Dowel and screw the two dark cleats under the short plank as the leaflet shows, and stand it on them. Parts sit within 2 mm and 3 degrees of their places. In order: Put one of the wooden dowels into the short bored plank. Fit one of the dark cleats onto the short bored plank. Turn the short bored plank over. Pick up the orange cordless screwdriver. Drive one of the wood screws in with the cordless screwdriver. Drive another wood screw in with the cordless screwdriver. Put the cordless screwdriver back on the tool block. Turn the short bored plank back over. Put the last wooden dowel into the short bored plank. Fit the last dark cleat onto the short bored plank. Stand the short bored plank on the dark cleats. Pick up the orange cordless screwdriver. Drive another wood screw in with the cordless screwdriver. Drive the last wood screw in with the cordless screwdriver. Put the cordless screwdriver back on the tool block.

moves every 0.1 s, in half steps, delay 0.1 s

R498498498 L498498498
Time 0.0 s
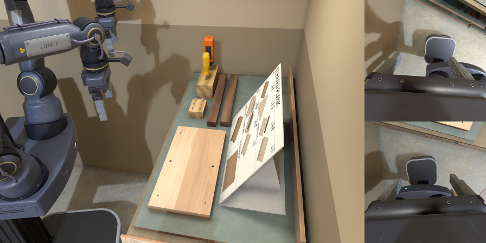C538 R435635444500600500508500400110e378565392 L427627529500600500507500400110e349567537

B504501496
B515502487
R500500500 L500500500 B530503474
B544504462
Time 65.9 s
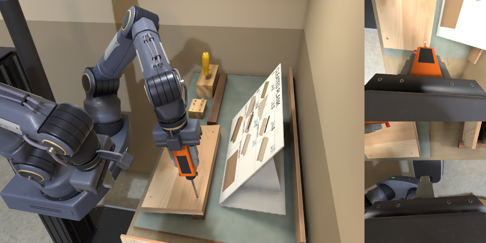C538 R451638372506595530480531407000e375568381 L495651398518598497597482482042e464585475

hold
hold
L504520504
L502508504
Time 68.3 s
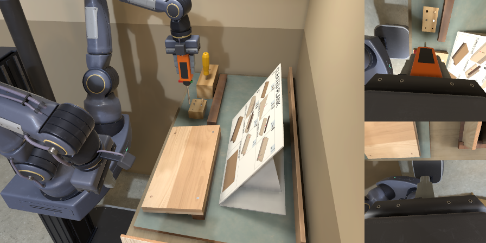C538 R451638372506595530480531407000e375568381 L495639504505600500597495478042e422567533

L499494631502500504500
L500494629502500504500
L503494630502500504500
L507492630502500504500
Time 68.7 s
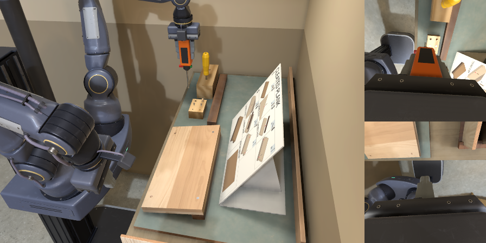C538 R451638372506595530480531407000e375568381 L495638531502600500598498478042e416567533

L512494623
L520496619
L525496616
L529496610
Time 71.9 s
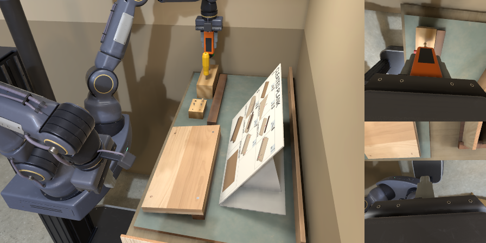C538 R451638372506595530480531407000e375568381 L520653577500600501598500478042e451579542

L496528498
L498514498
L498508498500500500524
hold
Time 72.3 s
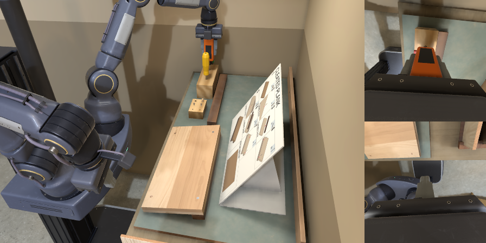C538 R451638372506595530480531407000e375568381 L520660577500600501598500478042e452580542

hold
L498496498
hold
hold
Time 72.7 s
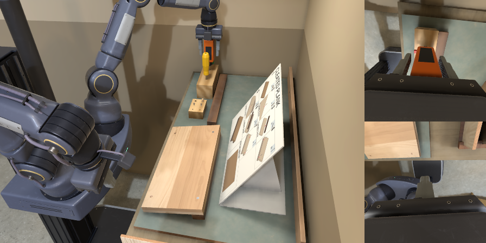C538 R451638372506595530480531407000e375568381 L520661576500600501598500478066e452580542

hold
hold
L498492500
L498482500
L498454500
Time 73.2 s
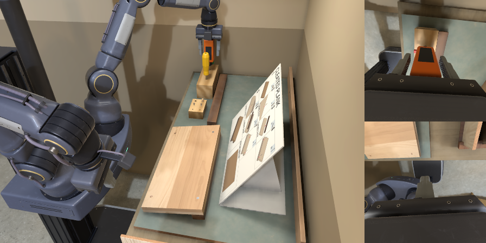C538 R451638372506595530480531407000e375568381 L520660576500600501598500478066e452580542

L496428498
R500500500 L495406494
R508502503 L496402484500500500460
R529504511 L496424454500500500460
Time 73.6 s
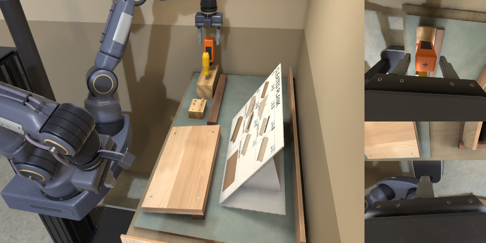C538 R452638372506595530480531407000e375568381 L520645576500600501598500478066e450578541

R550508517 L492456420500500500460
R569512523 L489484391500500500460
R579514528500500498500 L488500377500500500460
R583516530 L487508371498502500466
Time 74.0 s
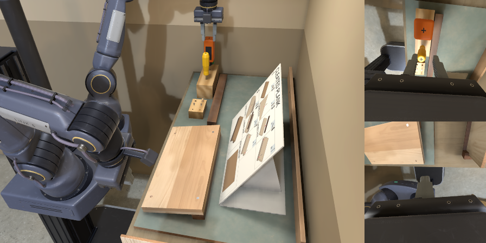C538 R463640376506595530480531407000e384567379 L518637558500600501598500478027e444574536

R583520528 L488514373498510500500
R574534521 L493530382494528497500
R570548513 L497546392489550493500
R563558504 L500562401485566493500
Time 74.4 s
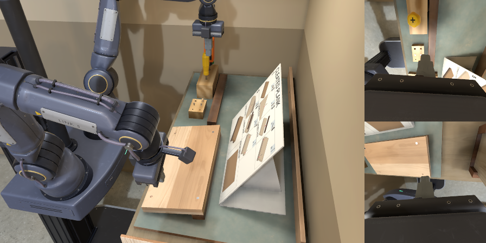C538 R480646381506595530480531407000e401568377 L517642533502600499594498465000e439570533

R560568498 L501570403485578491500
R550576497 L503574407485582489500
R540584498e570524499 L501574407483582490500e539518508
R524590502 L499572410483580492500
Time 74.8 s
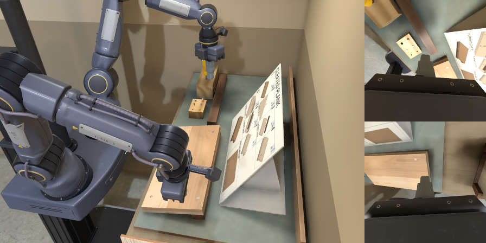C538 R492661381506595530480531407000e417571376 L518657512504599486560487421000e442571533

R510590503 L499572408483582492500
R500568502 L499572408483582490500
R498540502 L498568416485576489500
R498518502 L498552434487560491500
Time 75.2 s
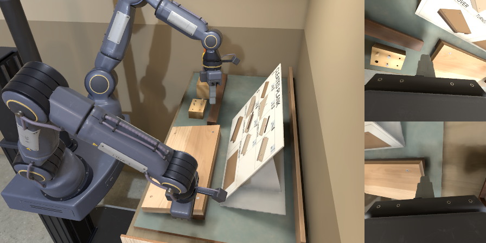C538 R495678382506595530480531407000e427576375 L518672493498597474506474404000e453577534

R498506500500498500500 L498536454491542495500
L500516478496520496500
hold
R496498500
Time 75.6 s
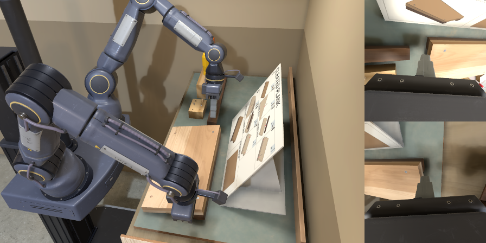C538 R495679382506595531481531407000e429577374 L518679485494595470480469407000e462582533

L498498500500500500500
R498502500 L498502500
R500518504500502500500 L498518498
R503534508 L496536496500500502500
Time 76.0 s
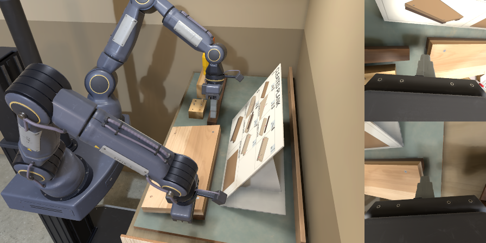C538 R495680382506595530481531407000e429577374 L518680485494595470480469407000e462582533

R503542510 L495542492
R501538512 L495536488
R502522518 L494522484
R502506522 L494506480
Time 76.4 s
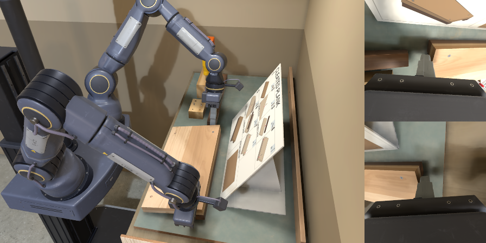C538 R496688384506595530480531407000e433580374 L517688483493595470480469407000e466585533

R502496520 L494498480
R502490520500500500500 L494490480
R502474522502500502500 L494474480496502502500
R504454522504500504500 L496454480496502504500
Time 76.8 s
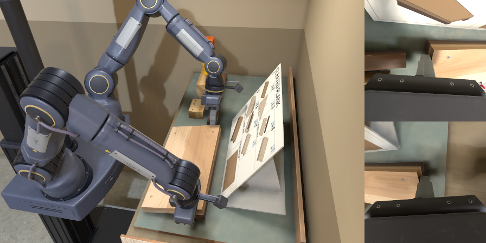C538 R496688385506596528479529407000e434580375 L517688482493596472481471406000e467585531

R506440522507498505500 L496440478497502506500
R506436520509498507500 L498436478497500508500
R506436522509500507500 L500436478495500513500
R508434521509500509500 L502434478495500513500
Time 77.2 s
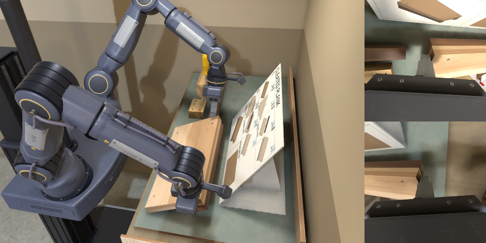C538 R497677385501596528478528407000e431577377 L518677482489596474482472406000e464583530

R508434521509500509500 L500434478495500511500
R508434521509500507500 L500434478495500509500
R506432522508500497500 L500432478492500501500
R508430521507500485500 L502432478489502491500
